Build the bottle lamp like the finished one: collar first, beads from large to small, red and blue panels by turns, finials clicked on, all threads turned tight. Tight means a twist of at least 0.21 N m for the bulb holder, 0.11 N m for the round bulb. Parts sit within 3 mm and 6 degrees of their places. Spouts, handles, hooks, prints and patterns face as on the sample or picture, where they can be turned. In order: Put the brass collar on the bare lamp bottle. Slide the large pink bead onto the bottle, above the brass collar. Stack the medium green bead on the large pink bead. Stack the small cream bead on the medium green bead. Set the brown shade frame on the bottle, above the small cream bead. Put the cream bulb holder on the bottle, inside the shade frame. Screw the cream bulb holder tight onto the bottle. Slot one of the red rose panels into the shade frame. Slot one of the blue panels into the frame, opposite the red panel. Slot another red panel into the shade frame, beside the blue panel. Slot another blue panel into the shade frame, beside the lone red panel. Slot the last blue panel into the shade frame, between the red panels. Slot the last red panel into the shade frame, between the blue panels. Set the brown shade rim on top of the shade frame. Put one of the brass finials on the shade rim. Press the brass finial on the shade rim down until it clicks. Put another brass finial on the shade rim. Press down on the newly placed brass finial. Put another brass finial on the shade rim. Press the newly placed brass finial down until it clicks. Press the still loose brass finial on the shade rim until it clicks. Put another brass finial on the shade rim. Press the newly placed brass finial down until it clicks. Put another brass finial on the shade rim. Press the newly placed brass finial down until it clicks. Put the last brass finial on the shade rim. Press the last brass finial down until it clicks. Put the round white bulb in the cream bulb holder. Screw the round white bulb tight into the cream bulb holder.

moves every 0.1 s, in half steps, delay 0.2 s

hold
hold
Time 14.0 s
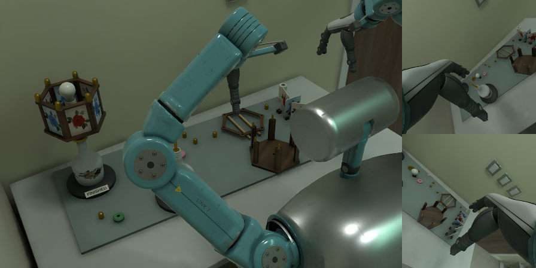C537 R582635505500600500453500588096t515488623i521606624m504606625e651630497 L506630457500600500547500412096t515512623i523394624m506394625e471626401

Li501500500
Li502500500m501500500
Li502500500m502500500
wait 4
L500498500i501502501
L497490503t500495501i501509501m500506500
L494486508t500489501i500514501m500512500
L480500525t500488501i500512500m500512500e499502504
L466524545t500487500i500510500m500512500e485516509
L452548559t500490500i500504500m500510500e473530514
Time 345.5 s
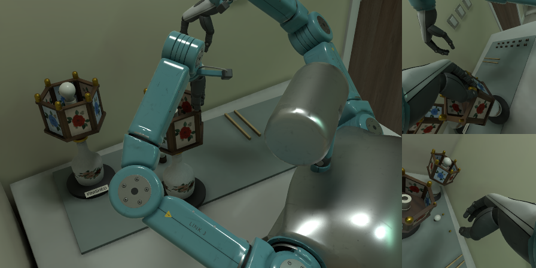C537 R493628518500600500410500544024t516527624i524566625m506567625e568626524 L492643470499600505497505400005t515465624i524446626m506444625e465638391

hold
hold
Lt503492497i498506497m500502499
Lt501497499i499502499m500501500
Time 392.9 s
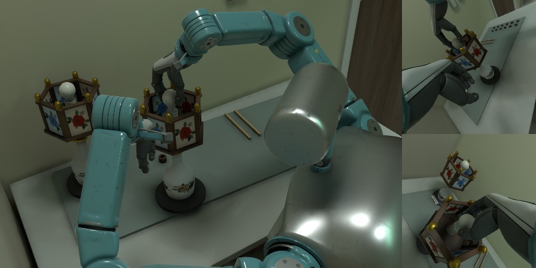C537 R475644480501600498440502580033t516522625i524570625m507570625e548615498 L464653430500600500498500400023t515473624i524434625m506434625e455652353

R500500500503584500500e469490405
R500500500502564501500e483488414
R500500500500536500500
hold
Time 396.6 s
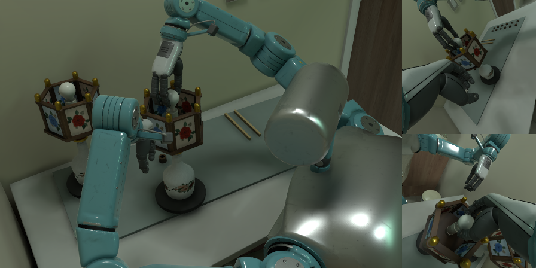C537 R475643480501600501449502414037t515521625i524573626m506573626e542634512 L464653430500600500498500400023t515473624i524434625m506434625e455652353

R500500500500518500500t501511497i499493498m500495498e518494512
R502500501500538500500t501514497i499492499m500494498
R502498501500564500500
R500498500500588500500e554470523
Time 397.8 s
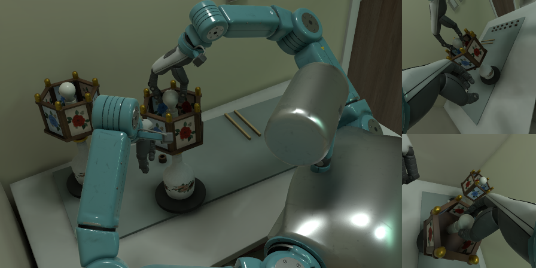C537 R475643480502600498416503554035t515522624i524571626m507572625e554616506 L464653431500600500498500400023t515473624i524434625m506434625e455652353

R500500500499608502500
R500498500500608500500
R498500499501596498500e446512407
R498500499503576500500e465504407
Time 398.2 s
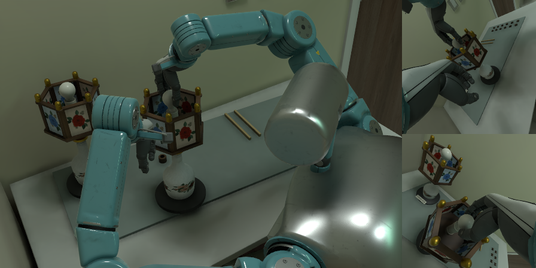C537 R475643480500600497469503595035t515522624i524571626m507572625e544613488 L464653430500600500498500400023t515473624i524434625m506434625e455652353

R500498500502550501500t503513498e484498425
R500498500502522501500
hold
R500498500500500500500
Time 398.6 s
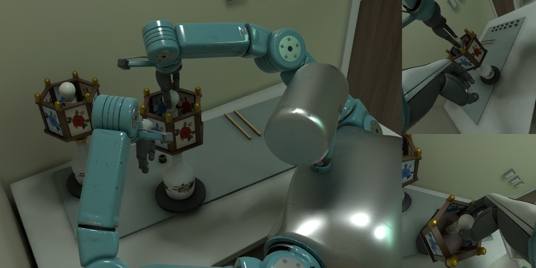C537 R475644480499600498518502598035t515522624i524571626m507573625e539613473 L464653430500600500498500400023t515473624i524434625m506434625e455652353

hold
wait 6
R500498500500498500500t501506499i499496499m500497499
Rt501500500i500499500m500499500
R500498500500496500500t500499500i500501500m500501500
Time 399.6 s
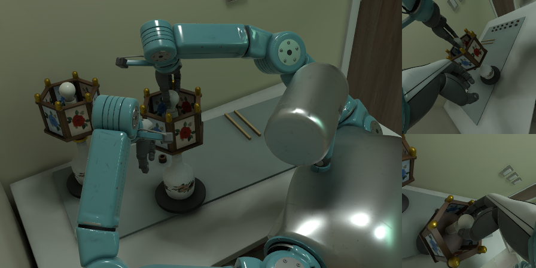C537 R475644480499600498518502598035t516522624i524572626m507573625e539613473 L464653431500600500498500400023t515473624i524434625m506434625e455652353

R500498500500490500500t500499500i500502500m500502500
R500498500500472500500t500498500i500502500m500502500e514496537
R500500500500450500500t500497500i500503500m500503500e522496565
R500500500500424500500t500495500i500505500m500505500
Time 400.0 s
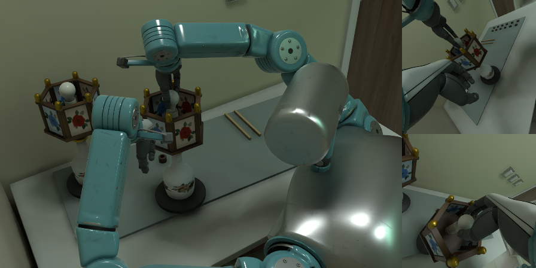C537 R475643480499600498512502599039t516520625i524574626m507574625e541612477 L464653430500600500498500400023t515473624i524434625m506434625e455652353

R500500500500406500500t500497500i500504500m500503500
R503498500500398500500i500502500m500501500
R502502501500396500500m500499500
R502502501497394500500i500499500e529540598
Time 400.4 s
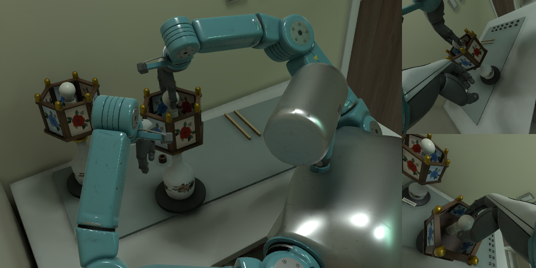C537 R475643480501600498455502589047t515516625i524578626m507579625e550611494 L464653430500600500498500400023t515473624i524434625m506434625e455652353

R500500500497394500500
R500500503500396500500
R500500503500396500500
R499500502498396499500
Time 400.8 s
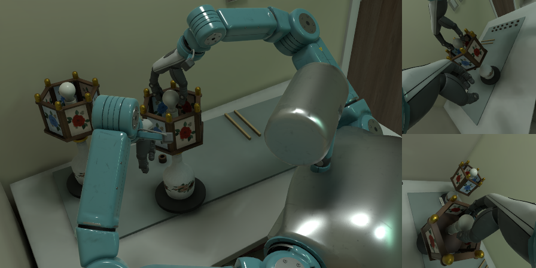C537 R475643480502600499406502533047t515516625i524578626m507578625e555621512 L464653431500600500498500400023t515473624i524434625m506434625e455652353

R499500502498394499500e474548520
R499502502500394500500
R499500502502394501500
R499502502500394500500e442518460
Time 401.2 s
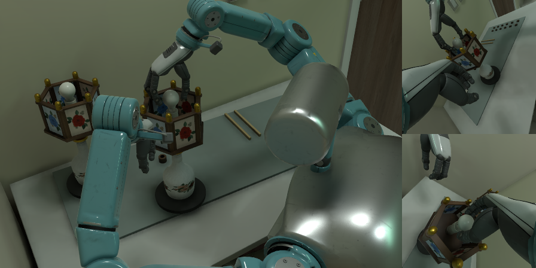C537 R475643480502600500413502451047t515516625i524578626m507578625e550632518 L464653431500600500498500400023t515473624i524434625m506434625e455652353

R498502499500398500500
R498500499502414501500
R498500499502434501500
R500500500503462500500
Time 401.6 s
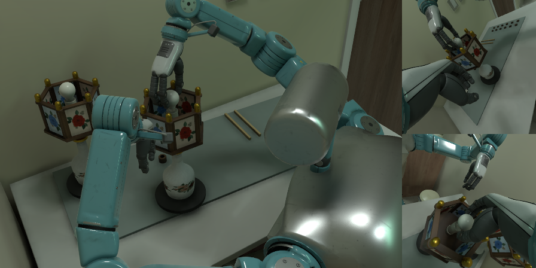C537 R475643480501600501460501408047t515516625i524578626m507578625e537634507 L464653431500600500498500400023t515473624i524434625m506434625e455652353

hold
R502500501
R500500500500502500500
hold
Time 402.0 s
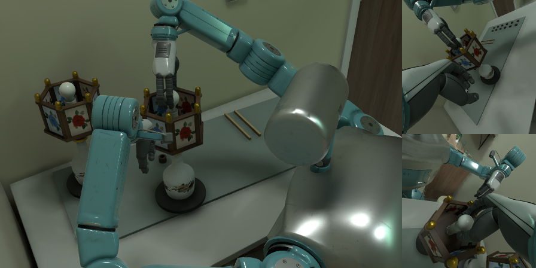C537 R475643480501600502483502401047t515516625i524578626m507578625e533633500 L464653431500600500498500400023t515473624i524434625m506434625e455652353

R500500500
Rt500505500i500493500m500495500
R500500500500502500500
Rt500505500i500493499m500495500
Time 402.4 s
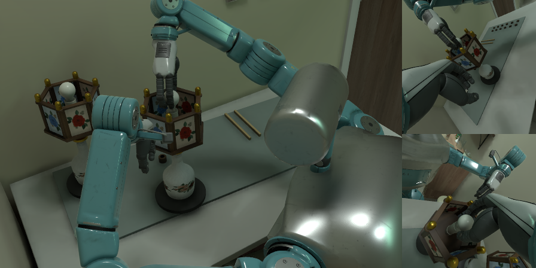C537 R475643480501600502482502402041t516518625i524574626m507575625e534633500 L464653431500600500498500400023t515473624i524434625m506434625e455652353

R499500502500502500500t500505500i499498499m500495500
R500500503500504500500t499500500m500498500
R500500503500506500500t500505499i499495499
R499500502500518500500t500510498i499492499m500496498
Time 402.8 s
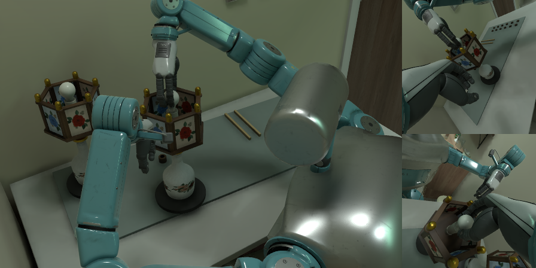C537 R475643480501600502481502402037t515520625i524573625m507573626e534633501 L464653430500600500498500400023t515473624i524434625m506434625e455652353

R499500502500538500500t501513497i499490499m500493498
R502500501500564500500e549502566
R502500501500588500500i499491498
R502500501500602500500e573482556
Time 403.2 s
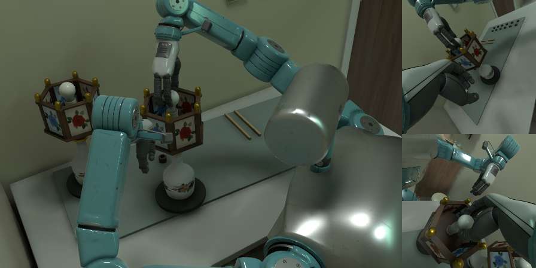C537 R475643480502600502456503410035t515522624i524571626m507572625e539634510 L464653430500600500498500400023t515473624i524434625m506434625e455652353

R502500501499606502500
R502500501499606502500
R503500500499606502500e545448493
R503500500500606500500
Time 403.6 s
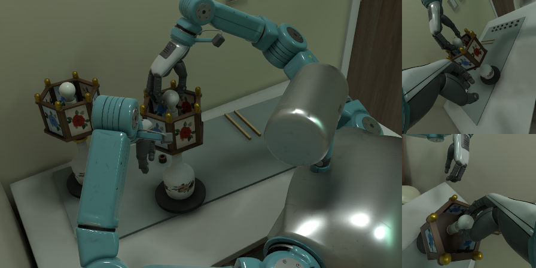C537 R475643480503600501407503464035t515521624i524571626m507572625e552629517 L464653430500600500498500400023t515473624i524434625m506434625e455652353

R501500498500606500500
R501500498502606501500
R501500498502606501500e476464437
R501500498502608501500
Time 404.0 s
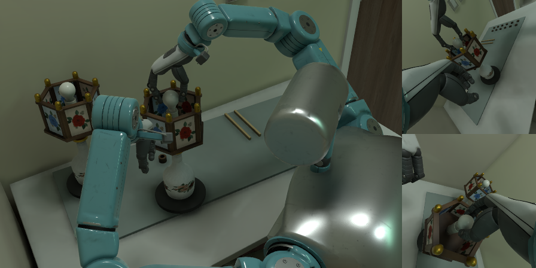C537 R475643480502600498407503538035t515522624i524571626m507572625e555618509 L464653431500600500498500400023t515473624i524434625m506434625e455652353

R501500498502608501500
R500500497502608501500t503512498m499494498
R500500497500606500500e449496404
R500502497501596498500e454500401
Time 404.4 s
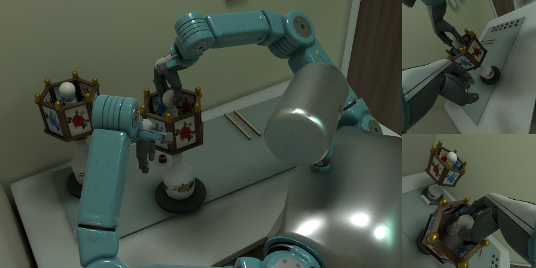C537 R475644480500600497469503595035t515521624i524571626m506572625e547614493 L464653431500600500498500400023t515473624i524434625m506434625e455652353

R500502497503578500500e468498399
R500500497503552500500e482498421
R500498497502524501500
hold
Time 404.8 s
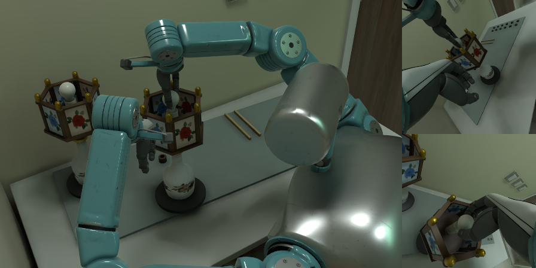C537 R475644480499600498517502599035t515521624i524571626m506572625e540613475 L464653431500600500498500400023t515473624i524434625m506434625e455652353

hold
Rt502510498i499493499m500496499
Rt501506499i499495499m500498499
Rt500502500i500498500m500499500
R498500499500498500500t500499500i500500499m500500499
R498500499500496500500t500499500i500501500m500501500
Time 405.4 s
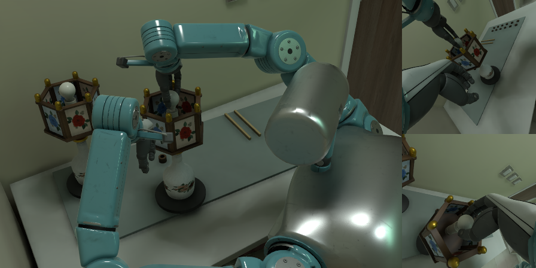C537 R475643480499600498517502598037t515521624i524572626m506573625e539613474 L464653431500600500498500400023t515473624i524434625m506434625e455652353

R498500499500490500500t500498500i500501500m500501500
R500500500500472500500t500497500i500502500m500502500e512496536
R500500500500450500500t500496500i500505500m500504500e521498566
R500500503500424500500i499505500m500504500
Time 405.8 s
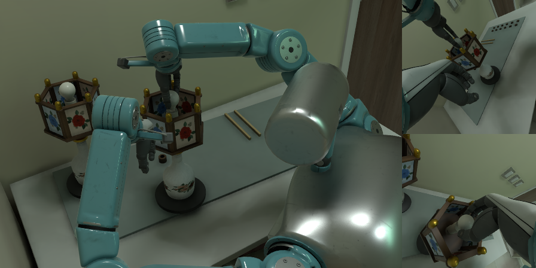C537 R475644479499600498508502600040t515519624i525574626m506575625e541612477 L464653430500600500498500400023t515473624i524434625m506434625e455652353

R502500501500406500500i499503500m500502500
R503498500500398500500
R500500500498396499500i500499500
R500502500498394499500m501500500
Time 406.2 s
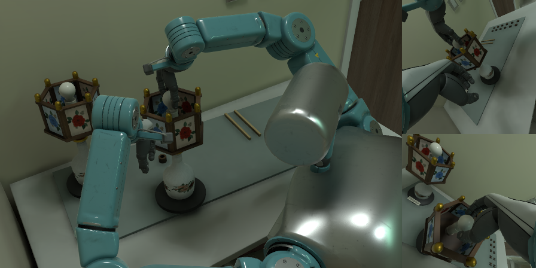C537 R475643480501600499447502585047t515516624i524579626m506578625e550612495 L464653430500600500498500400023t515473624i524434625m506434625e455652353

R502502501498394499500
R500500503499396502500
R500500503500396500500
R500500503498396499500
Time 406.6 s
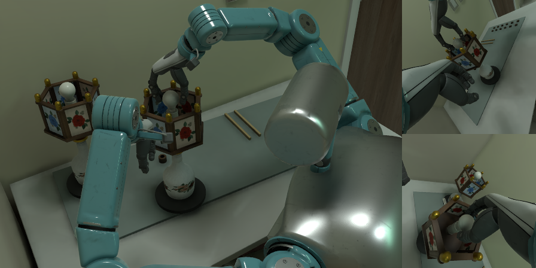C537 R475643480502600499401502515047t515516624i524578626m507578625e555621512 L464653431500600500498500400023t515473624i524434625m506434625e455652353

R499500502498394499500
R499502502500394500500
R497502500500394500500e453532482
R497500500500394500500
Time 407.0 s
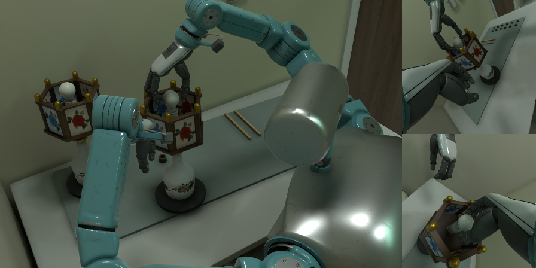C537 R475644480502600500418502443047t515516624i524578626m507578625e550632518 L464653431500600500498500400023t515473624i524434625m506434625e455652353

R498500499502398501500
R498502499502414501500
R500500500500434500500
R503500500501462498500
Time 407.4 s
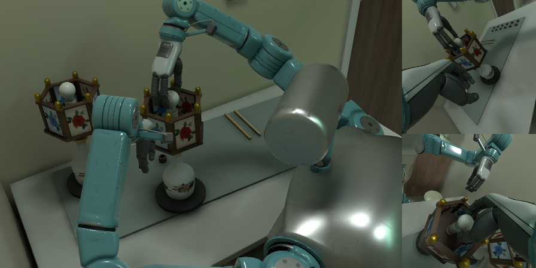C537 R475644480501600501466501406047t515516624i524578626m507578625e537635507 L464653431500600500498500400023t515473624i524434625m506434625e455652353

R501500498
hold
hold
hold
